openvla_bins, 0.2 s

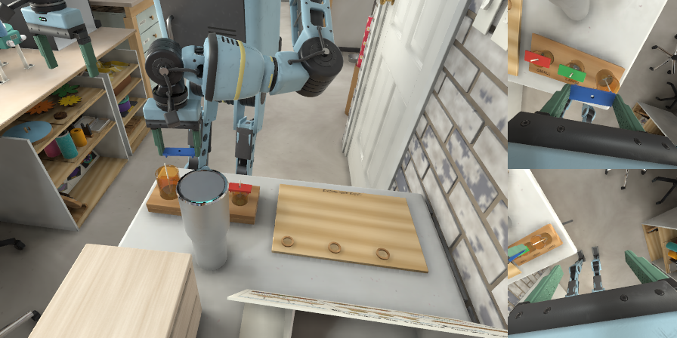R -414 -234 703, -2 76 65, -93 -24 26, 110. L -173 -44 718, -3 76 65, -100 -3 -1, 73. Base. Camera 620, 2 -76 -65

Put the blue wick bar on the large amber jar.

128 128 128 128 128 128 255 106 124 130 128 143 140 143 128 128 128
